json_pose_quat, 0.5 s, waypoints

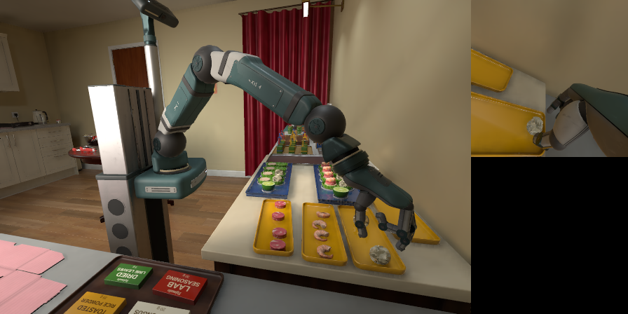R 631 -376 57, 0 1 -100, 82 -57 -1, 29, tips 15 16 125, 15 77 126, 7 44 74. Base. Camera 424 -799 314, -15 96 -23, 99 14 -4
{"arm": {"position": [0.631, -0.376, 0.057], "rotation": [0.003, -0.886, -0.464, 0.001], "gripper": 0.029, "thumb": [0.015, 0.016, 0.125], "index": [0.015, 0.077, 0.126], "middle": [0.007, 0.044, 0.074]}, "base": [0.000, 0.000, 0.000]}

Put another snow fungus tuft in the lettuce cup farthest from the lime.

{"arm": {"position": [0.631, -0.375, 0.028], "rotation": [0.003, -0.886, -0.464, 0.000], "gripper": 0.028, "thumb": [0.015, 0.017, 0.125]}}
